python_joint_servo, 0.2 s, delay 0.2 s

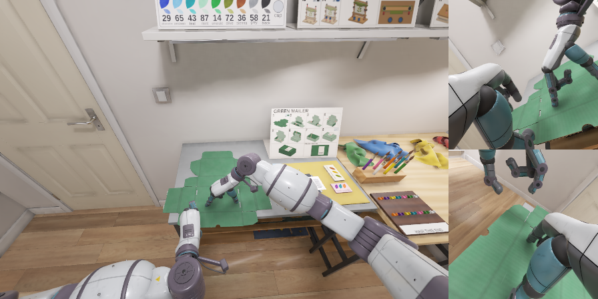R joints 47 34 -52 101 75 -71 -47, 549 -26 819, -5 0 -100, -5 100 1, 81, tips 21 -10 153, 22 129 153, 8 54 93. L joints 37 44 -82 135 -40 -96 88, 446 91 884, 52 9 -85, -84 -13 -53, 39, tips 22 -17 145, 22 -99 146, 8 -54 93. Torso joints 539. Base. Camera 149 -6 1523, 74 -6 -67, -8 -100 0
right.servo_j([0.815, 0.588, -0.899, 1.755, 1.302, -1.243, -0.818])
right.gripper.move(0.081)
right.move_thumb(0.021, -0.010, 0.153)
right.move_index(0.022, 0.129, 0.153)
right.move_middle(0.008, 0.054, 0.093)
left.servo_j([0.645, 0.767, -1.435, 2.361, -0.705, -1.671, 1.538])
left.gripper.move(0.039)
left.move_thumb(0.022, -0.017, 0.145)
left.move_index(0.022, -0.099, 0.146)
left.move_middle(0.008, -0.054, 0.093)
torso.move(0.539)
base.move(0.000, 0.000, 0.000)

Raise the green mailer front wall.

right.servo_j([0.806, 0.592, -0.891, 1.753, 1.316, -1.233, -0.828])
right.gripper.move(0.085)
right.move_thumb(0.026, -0.013, 0.152)
right.move_index(0.022, 0.130, 0.153)
right.move_middle(0.009, 0.054, 0.093)
left.servo_j([0.646, 0.766, -1.435, 2.361, -0.704, -1.672, 1.536])
left.move_index(0.022, -0.099, 0.147)
